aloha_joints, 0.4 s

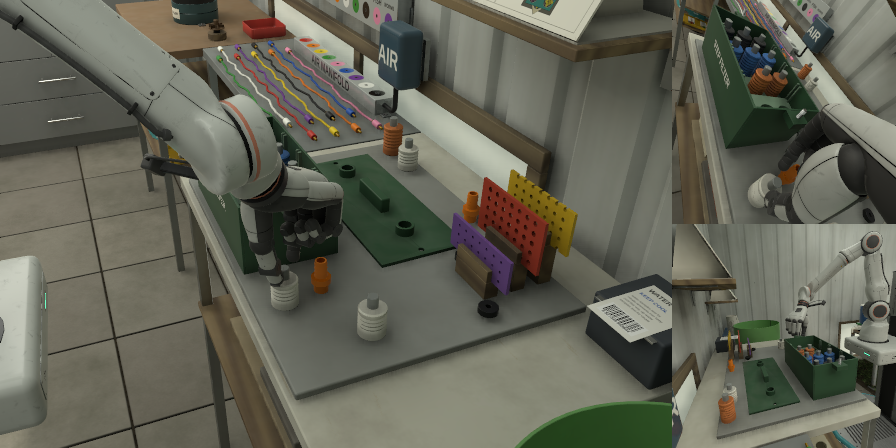R joints 23 5 127 41 57 -124, 517 -28 86, 5 6 -100, 68 73 7, 17, tips 22 40 177, 22 95 178, 9 62 105, -14 58 94, -30 55 85. Torso joints 458. Base. Camera 321 -763 612, 30 80 -52, 94 -35 0
[0.396, 0.079, 2.212, 0.713, 0.987, -2.158, 0.12, 0.022, 0.040, 0.177, 0.022, 0.095, 0.178, 0.009, 0.062, 0.105, -0.014, 0.058, 0.094, -0.030, 0.055, 0.085, 0.458, 0.000, 0.000, 0.000]

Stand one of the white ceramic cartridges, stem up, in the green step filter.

[0.395, 0.085, 2.218, 0.726, 0.976, -2.169, 0.05, 0.021, 0.047, 0.177, 0.022, 0.087, 0.178, 0.009, 0.062, 0.106, -0.014, 0.058, 0.093, -0.030, 0.056, 0.085, 0.458, 0.000, 0.000, 0.000]
